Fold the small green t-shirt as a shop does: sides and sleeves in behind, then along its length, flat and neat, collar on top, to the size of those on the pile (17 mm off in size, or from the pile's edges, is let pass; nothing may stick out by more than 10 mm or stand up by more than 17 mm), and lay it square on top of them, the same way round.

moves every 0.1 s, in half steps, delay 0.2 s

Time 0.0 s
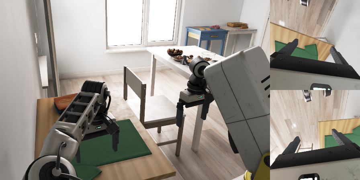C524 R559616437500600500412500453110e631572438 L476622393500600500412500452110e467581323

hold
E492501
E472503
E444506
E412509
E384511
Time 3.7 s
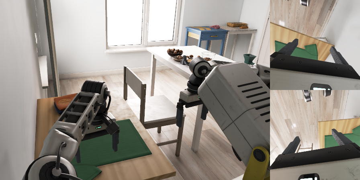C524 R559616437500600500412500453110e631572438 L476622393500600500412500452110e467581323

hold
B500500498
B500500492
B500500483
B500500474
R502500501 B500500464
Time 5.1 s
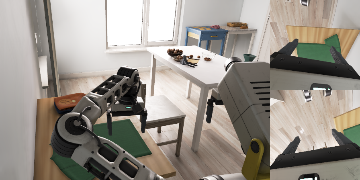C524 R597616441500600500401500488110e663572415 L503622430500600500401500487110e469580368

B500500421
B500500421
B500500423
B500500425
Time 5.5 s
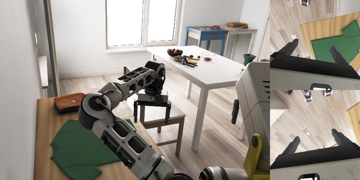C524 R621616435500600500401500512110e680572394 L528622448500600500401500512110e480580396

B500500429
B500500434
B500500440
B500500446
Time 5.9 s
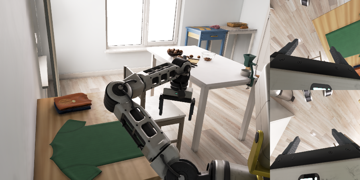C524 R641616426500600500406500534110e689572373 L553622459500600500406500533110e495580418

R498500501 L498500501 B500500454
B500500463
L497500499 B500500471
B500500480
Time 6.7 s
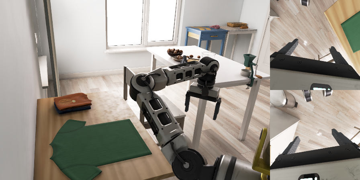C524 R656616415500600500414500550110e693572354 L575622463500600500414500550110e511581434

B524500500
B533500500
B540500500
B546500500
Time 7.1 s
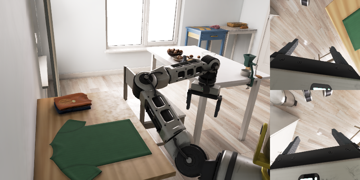C524 R660616423500600500414500550110e698572363 L580622471500600500413500550110e515581443

B551500500
B556500500
B561500500
B565500500
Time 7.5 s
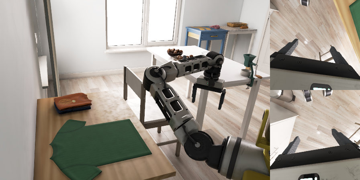C524 R672616442500600500414500550110e710572382 L591622491500600500413500550110e526581462

B568500500
B569500500
B569500500
B569500500
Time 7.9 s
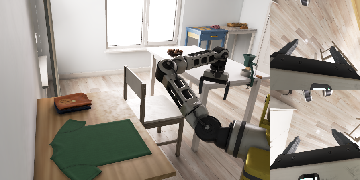C524 R687616468500600500414500550110e724572408 L606622517500600500413500550110e541581488

B568500500
B566500500
B562500500
B558500500
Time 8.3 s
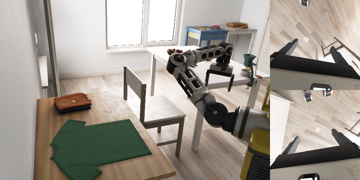C524 R702616495500600500414500550110e740572434 L621622543500600500413500550110e557581514

B553500500
B547500500
B541500500
B534500500
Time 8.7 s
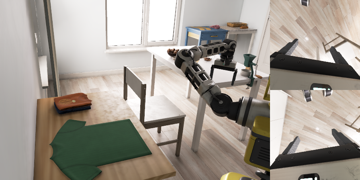C524 R714616515500600500414500550110e752572455 L633622564500600500413500550110e569581534

B527500500
B519500500
B510500500
hold
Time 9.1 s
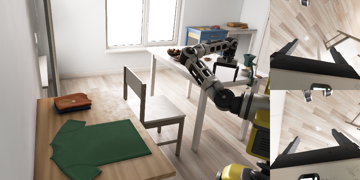C524 R720616526500600500414500550110e758572466 L640622574500600500413500550110e575581545

B501500503
B503500508
B505500513
B507500517
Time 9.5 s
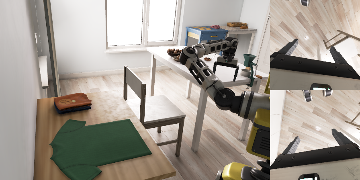C524 R720616528500600500413500549110e758572468 L639622575500600500413500549110e575581546

B509500522
L498500501 B510500526
R498500501 B512500530
B513501535
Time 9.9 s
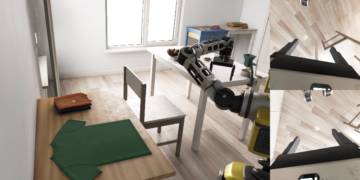C524 R717616535500600500410500544110e759572478 L633622577500600500410500543110e570581543

B515501539
B517501543
B518500547
B519501551
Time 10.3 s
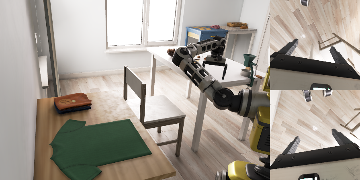C524 R709616548500600500405500533110e758572496 L621622580500600500405500532110e563581539

L499500498 B520501554
B522501557
B524501561
B525502564
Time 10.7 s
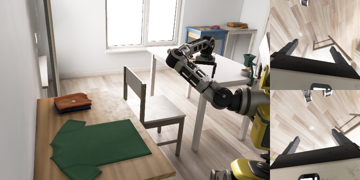C524 R696616564500600500401500517110e753572521 L604622581500600500401500516110e554581531

R498500502 L498500500 B525502567
R498500500 B526502570
B528502573
B529502575
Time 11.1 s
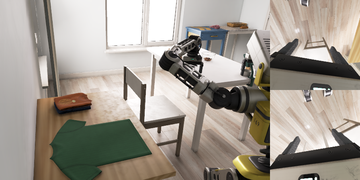C524 R677616581500600500400500496110e741572551 L583622578500600500400500496110e544581519

B529502577
B530502578
B531502580
B531502582
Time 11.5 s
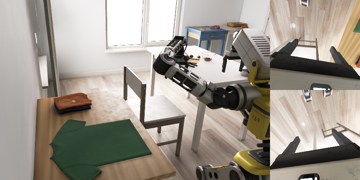C524 R651616595500600500404500473110e720572581 L560622570500600500404500472110e536581504

B531502583
B532503584
B532503585
B532503585
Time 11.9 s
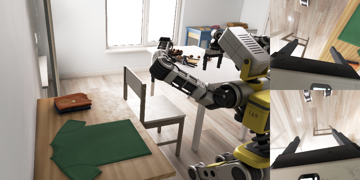C524 R620616603500600500414500449110e691572607 L539622556500600500414500449110e532581485

B533502585
B533502586
B532502586
B532503585
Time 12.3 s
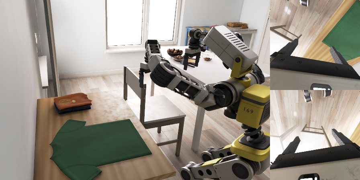C524 R587616603500600500430500428110e655572625 L521622536500600500431500428110e533581466

B532503583
B532502582
B531502582
B530502580
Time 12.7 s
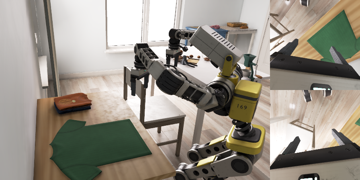C524 R556616594500600500451500413110e615572633 L509622512500600500451500413110e539581448

B530502578
B529502576
B528502574
B527502572
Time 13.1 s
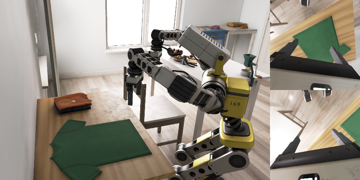C524 R530616579500600500474500404110e578572631 L504622488500600500474500403110e549581433

B527502570
B526502567
B524501563
B523501560
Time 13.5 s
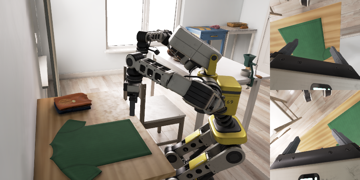C524 R510616560500600500495500400110e546572621 L504622466500600500495500400110e560581422

B522501557
B520501553
B518501549
B517501546
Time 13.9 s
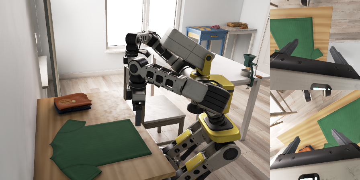C524 R497616542500600500513500401110e522572609 L508622449500600500513500401110e571581415

B516501542
B515500538
R500500502 L500500502 B513500533
R499500502 B511500529
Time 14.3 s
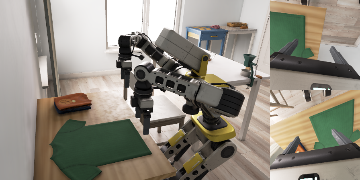C524 R490616527500600500526500403110e506572597 L513622436500600500526500403110e580581411

B510500525
B508500521
L498500499 B506501516
B504500511
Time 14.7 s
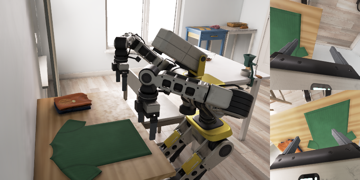C524 R486616518500600500533500406110e497572589 L517622429500600500534500406110e585581409

B503500507
R499500502 L499500502 B503500503
B511500500
B524500499
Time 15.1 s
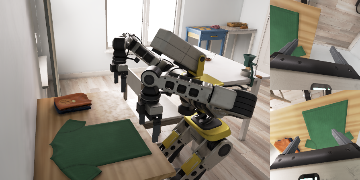C524 R485616515500600500536500407110e494572586 L518622427500600500536500407110e586581409

B532500500
B529500500
B515500500
hold
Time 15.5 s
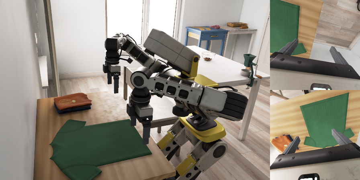C524 R474616511500600500535500407110e483572582 L506622423500600500536500407110e575581405

hold
hold
hold
hold
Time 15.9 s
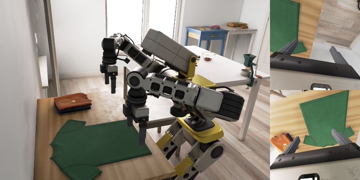C524 R474616511500600500536500407110e483572582 L506622423500600500536500407110e575581405

R507502494500500500489 L494502500500500500489
R514508486500500500477 L487506501500498500477
R526514476 L476512502500496500500
R536518467500500500489 L466518500500494500489
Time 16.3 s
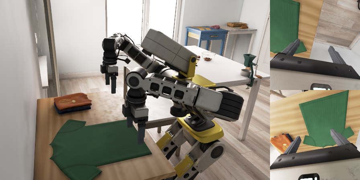C524 R476617509500600500536500407087e483572581 L505623423500600500536500407087e574580405

R546524458502500501500 L455524500502492501500
R555530450502500501488 L449528500501490503488
R561536446e509490443 L444532500501488503500
R563540443500500500489e513492437 L441536503502488501489
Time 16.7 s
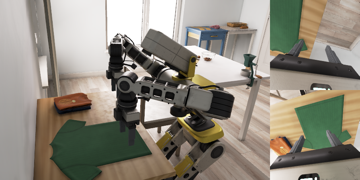C524 R485622500499600501536501407064e483571572 L495628423500600501542501409064e566580406

R565544441502500501500e514498430 L439540502502488501500
R566548439502500501489e513504426 L438544500501486503489
R563550441e516508425 L440548501501484503500
R560554444500500500494e519512428 L442550501501484503494
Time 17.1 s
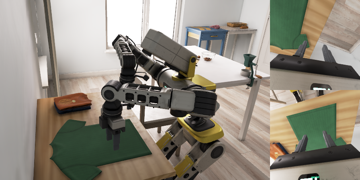C524 R500632487499600502536503407042e486570556 L482636423499600502551502414042e554582410

R556558449e520516431 L446552501501484503500
R552558453502500501500 L453552499501486503500
R545560460 L460552500501484503500
R540560464 L463552501501484503500
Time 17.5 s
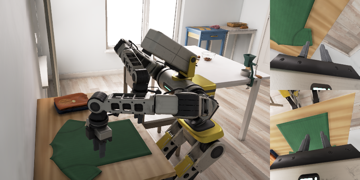C524 R512644476498600504536504407036e491574540 L470648423498600503561504421036e543587413

R533560470502500501500 L468552501502486501500
R528558477 L474552501502486501500e476520512
R520556482 L481550499501486503500
R516552487500500500500 L485546501501488503500
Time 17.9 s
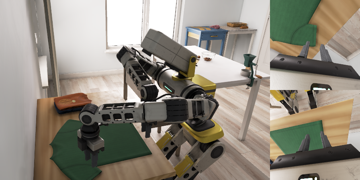C524 R520658469498600505535506407036e494580529 L463660423497600504569505428036e536592416

R511550489 L489542500501488503500
R507544492502500501500e510516480 L494538500500490500500
R503536497e508514486 L496532500500492500500
R503530499e497522492 L497526501501494503500
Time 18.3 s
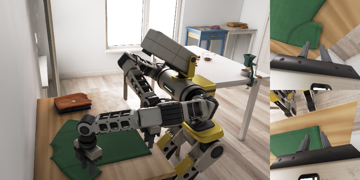C524 R523669467498600506535507407036e496586523 L461669424495600504576506435036e533597417

R500520500e489524496 L500518500500496500500e503518493
R500512500e490518498 L501510498500496500500e500516494
Re496510500 L500504500e500506496
R500502500
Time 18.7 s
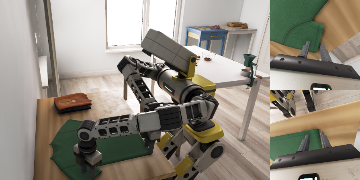C524 R523674466498600507535507407036e495590522 L460674424495600504578507438036e533600416

hold
hold
R500502500 L500504500
R500506500 L500506500
R500512500 L500512500
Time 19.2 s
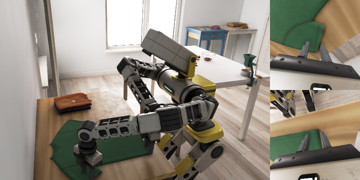C524 R523674466498600506535507407036e495591522 L460674424494600504578507438036e533601416

R500514500e493520497 L500514500
R500516500e490524498 L500516500
R500516500e493522497 L500516500
R500512500 L500514500
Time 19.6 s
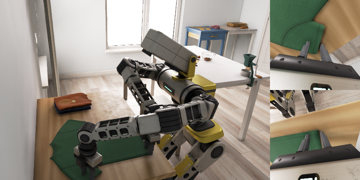C524 R523676466498600507535507407036e493594522 L460676424494600504578507438036e533602416

R500508500 L500508500
hold
hold
R499506502502500501496 L497504501500500500495
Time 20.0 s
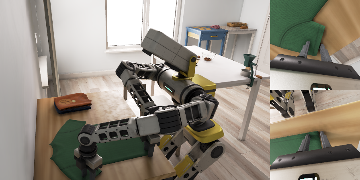C524 R523678466498600506535506407036e493595522 L460678424494600504578507438036e532603416

R499504504502500501491 L495504502500500500491
R498502506 L494502504
R497502507500500500494 L494502504502500501494
R497502507 L494502504
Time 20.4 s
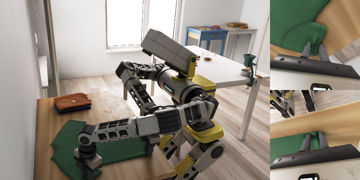C524 R523678467497600506535507407027e493595522 L460678424495600504578506438027e532603416

R498502506500500500496 L497502503500500500496
R498502506 L496502505
R498504506502500501496 L497502503500500500495
R498504506 L497502503
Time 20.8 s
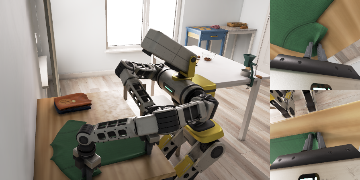C524 R522678468498600506535506407017e492595523 L459678425494600504578507438018e531603417

R498504506500500500496 L497504503500500500497
R497504507 L494504504
R498504506500500500497 L495504502500500500497
R496504505 L497504503
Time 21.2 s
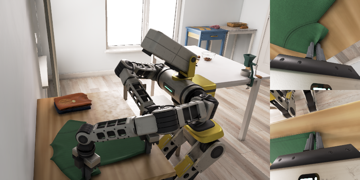C524 R522678469498600506535507407009e491595524 L458678425494600504578507438010e530603418

R496504505 L497504503
hold
L499504502
R499504502500500500490
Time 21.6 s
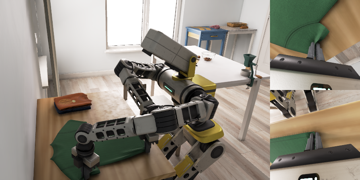C524 R522678470498600506535507407005e491594524 L457678426494600504578507438005e530603418

hold
hold
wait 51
R499498502 L499494502
R499494502 L499482502
